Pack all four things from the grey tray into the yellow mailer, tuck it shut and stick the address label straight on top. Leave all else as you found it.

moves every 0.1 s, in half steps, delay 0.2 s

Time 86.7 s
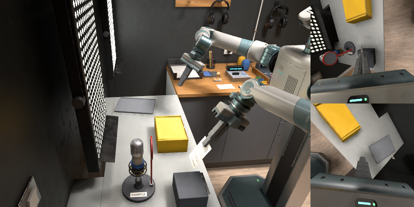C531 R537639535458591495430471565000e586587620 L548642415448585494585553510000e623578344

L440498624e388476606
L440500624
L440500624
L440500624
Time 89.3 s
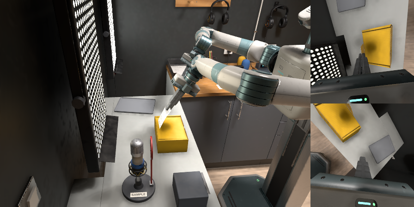C531 R537639535458591495430471565000e586587620 L517643476447585495584553508000e581574399

R490504468494508490500 L534542502
R478508442488514482500 L546546502
R468512418484520476500 L550550502
R458514402480524472500 L544554502
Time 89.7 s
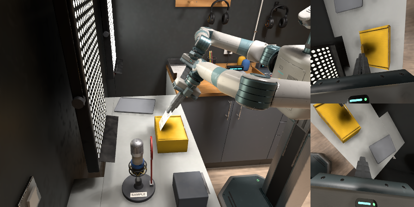C531 R536640533461592495431474568000e583587616 L520649476447585496584553508000e581578398

R456514394480526470500 L538556502e494530502
R456518394478528468500 L528554502e494528504
R460520394478528468500 L522546502
R462526394478528468500 L514530502
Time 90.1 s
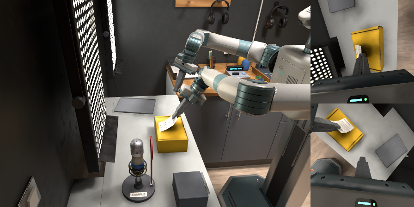C531 R529643517475596489438493578000e574589602 L527659477447585496584553508000e580583398

R464530394478526470500
R466534394478526470500
R466536394478526470500
R468538394478528470500
